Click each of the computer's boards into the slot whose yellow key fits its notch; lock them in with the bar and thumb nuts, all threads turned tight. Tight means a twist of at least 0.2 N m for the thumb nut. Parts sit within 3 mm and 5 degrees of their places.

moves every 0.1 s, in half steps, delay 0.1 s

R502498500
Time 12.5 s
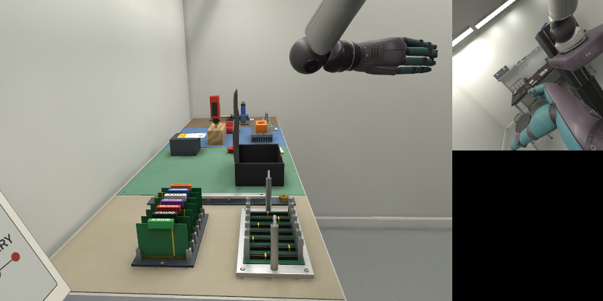C516 R600500442573516567568488428096t515488623i521606624m504606625r487607622l472604602e576432380

B503497500
B510490500
B520479500
B530469501
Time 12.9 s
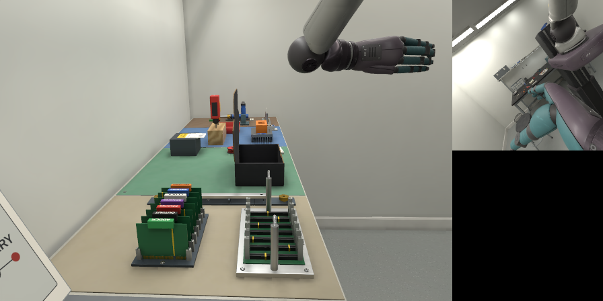C516 R596499447573516567569488428096t515488623i521606624m504606625r487607622l472604602e573432385

B537461501
B542457501
B544455500
B543457501
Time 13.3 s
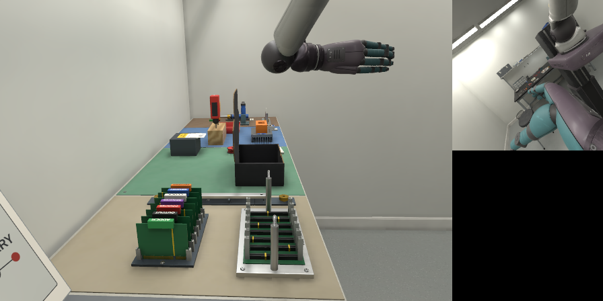C516 R581500469573516567569488428096t515488623i521606624m504606625r487607622l472604602e559432405

B539460501
B532467501
B524475500
B515485500
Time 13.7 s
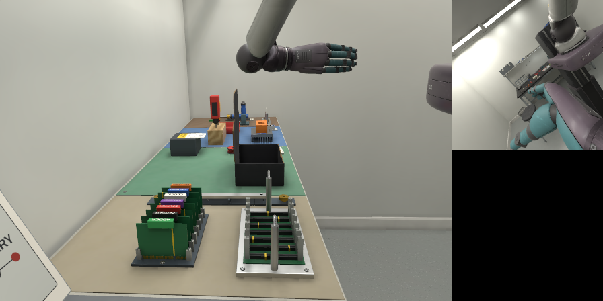C516 R571500484573516567569488428096t515488623i521606624m504606625r487607622l472604602e548431422

R505498493
hold
hold
hold
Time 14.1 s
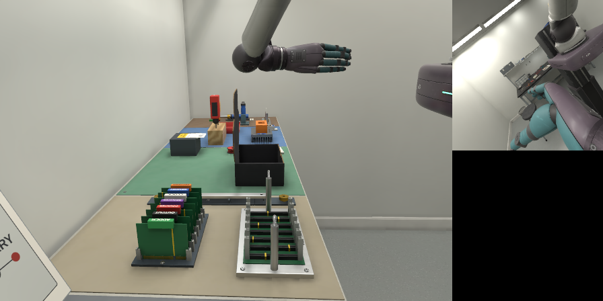C516 R571499484573516567569488428096t515488623i521606624m504606625r487607622l472604602e547431423

hold
hold
hold
hold
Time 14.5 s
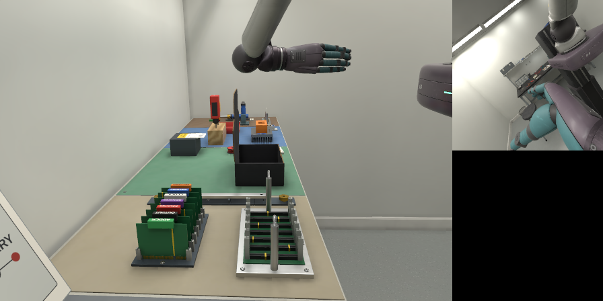C516 R570500485573516567569488428096t515488623i521606624m504606625r487607622l472604602e546432423

hold
Rm500497500
Ri498500500m500480498r500487501l500497502
Ri496500500m501453483r500460494l502476507
Ri495500500m502445459r502440468l506444494
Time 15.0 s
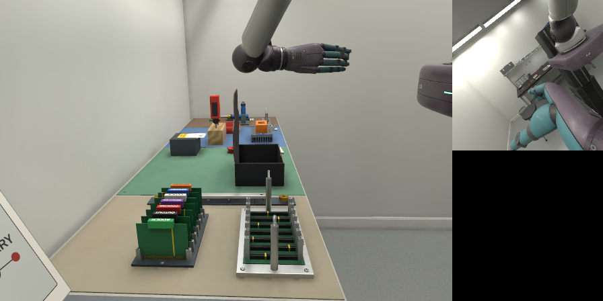C516 R570500485573516567569488428084t515488623i518605624m505568615r487576619l473587609e546432423

Rm502463455r503451451l507440465
Ri498500500m501486469r503478455l504464454
Rl501493468
Rl500501487
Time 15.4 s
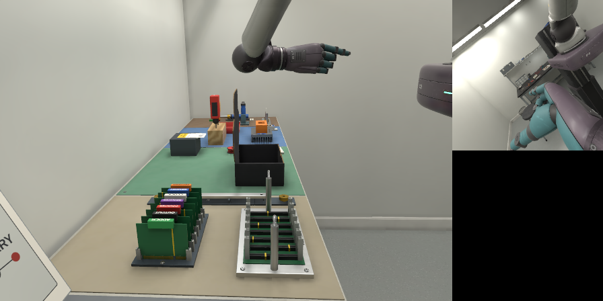C516 R570500485573516567569488428072t515488623i515605624m506544576r490540569l478538565e546432423

Rt500502501i500498501m500500499r500500497l501501495
R492500491504500511500t500512501i500489501
R477502478511500524500i500488501
R465504468516500538500t500513501i500487500
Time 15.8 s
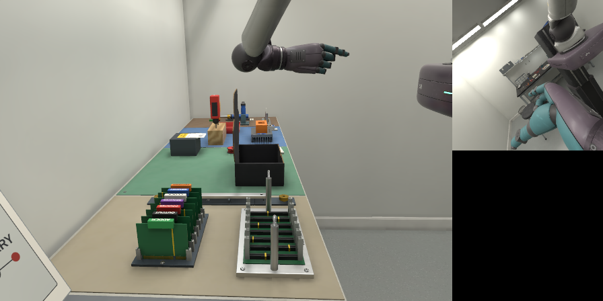C516 R569500484572518567569493428058t515497625i515595625m506543575r490540566l479539560e547430422

R460504463518502541500i500488500
R458504464519506543500t500506499i500487500
R458506466519508543500t500509499i500487500
R461506467519512543500t500510500i500488500
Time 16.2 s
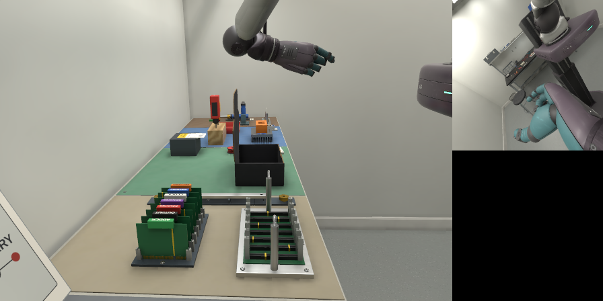C516 R560501477567529568565522427036t515509624i515577625m506543575r490540566l479539560e550424418

R461506467518514541500t500510500i500488500
R461506467518516541500t500510500i500488500
R461508467516518542500t500509500i500495500
R461508469516520540500t500510500i500495500
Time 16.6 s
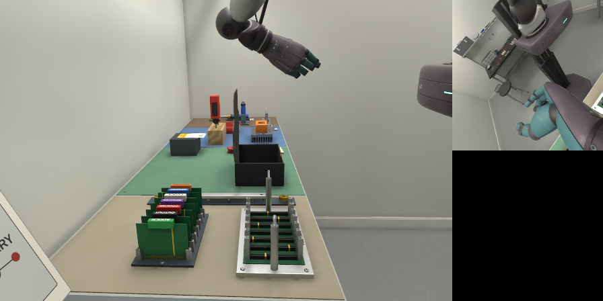C516 R554503472566537566552541425020t515520625i516566626m506543575r490540566l479539560e554419415

R464508471516522538500t500511500
R464508471518524537500t500506498i500491498m500500499l500500499
R464510471518526537500t500501500i500498500
R464510471515526536500t501508498i501492498
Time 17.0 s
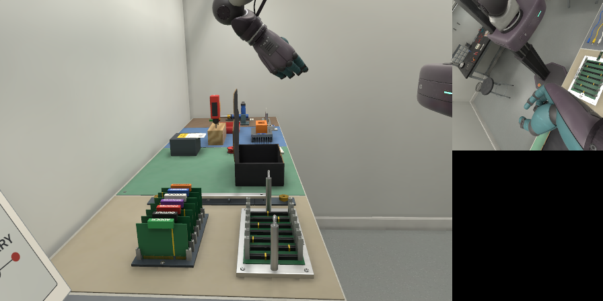C516 R547505467565545561530559425008t515529624i516560625m506543574r490540566l479539559e557415413

R464510471513528534500t502522493i503482492m500500497r500500497l500500498
R464510473513530534500t499500500i500502500m500500501r499500500l500500501
R464510473513532534500t499494502i498510503r500500501l500500501
R466510474513532532500m500500502
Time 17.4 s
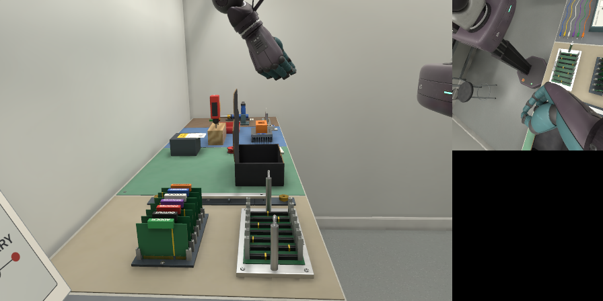C516 R539508461565554553501569428004t515533623i516559625m506543575r490540566l479539560e560412412

R466510474512534530500
R466512474510536531500
R466512474510536531500
R469512476510536529500
